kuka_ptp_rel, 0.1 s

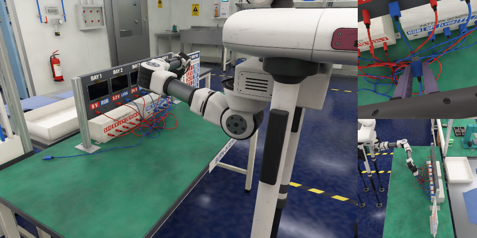R joints -2 103 94 85 -74 -84 -86, 782 -381 163, 50 -1 -87, 1 -100 2, 19. Torso joints 606. Base. Camera 31 695 587, 48 -78 -39, -85 -52 -1

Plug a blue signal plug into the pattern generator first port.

PTP_REL {A1 0.12, A2 -0.04, A3 -0.01, A4 -0.18, A5 0.03, A6 -0.01, A7 0.07}
GRIP(9.3)
